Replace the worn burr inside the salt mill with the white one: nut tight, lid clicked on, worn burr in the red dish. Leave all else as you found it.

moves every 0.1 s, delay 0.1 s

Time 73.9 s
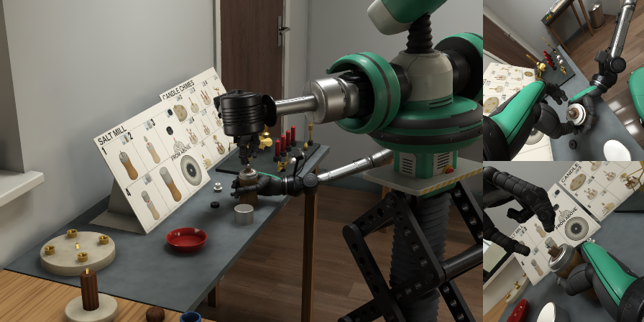C522 R497710723419510442442495581000t515536621i520559623m505540615r488551620l472593608e628680744 L503686729500600500461500408045t515483624i524424625m506424625r490460566l478460559e500620627

hold
hold
hold
L499506500t500496500i500504500m500504500
L499512501e498499504
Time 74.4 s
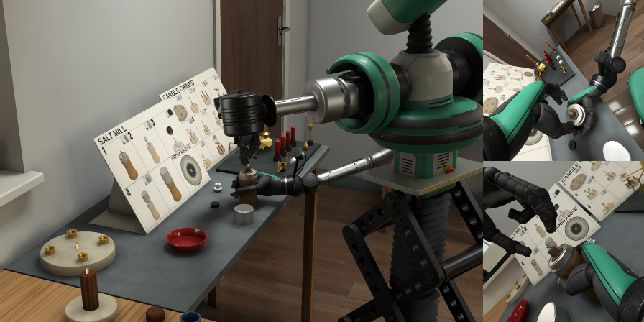C522 R497710723419510442442495581000t515536621i520559623m505540615r488551620l472593608e628680744 L503686729500600500461500408044t515483624i524424625m506424625r490460566l478460559e500620627

L499515501t500496500i500504500m500504500
L499513501t500497500i500504500m500504500
L500511500t500497500m500504500
L501506500t500497500i500504500m500504500
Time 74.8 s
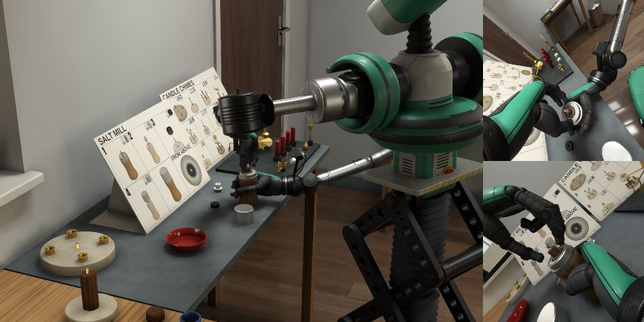C522 R497710723419510442442495581000t515536621i520559623m505540615r488551620l472593608e628680744 L503693729500600500461500408034t515478624i524430625m506430625r490460566l478460559e500620629

Lt500497500i500503500m500504500
L500500500t500497500i500504500m500504500
Lt500497500i500503500m500504500
Rt501528488i500485495l500502499 Lt500497500i500503500m500504500
